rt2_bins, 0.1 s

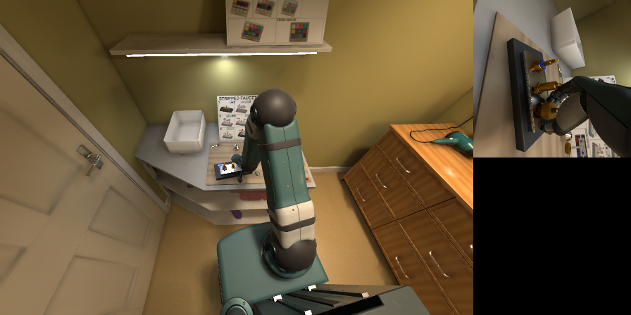R 539 15 70, 24 -37 -90, 84 55 0, 38, tips 15 21 124, 23 73 126, 7 74 126. Base. Head -12 52. Camera 14 157 821, 61 -13 -78, -21 -98 0

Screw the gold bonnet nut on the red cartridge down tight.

0 128 128 128 128 130 126 173 128 128 128 128 130 127 128 131 127 128 128 128 128 128
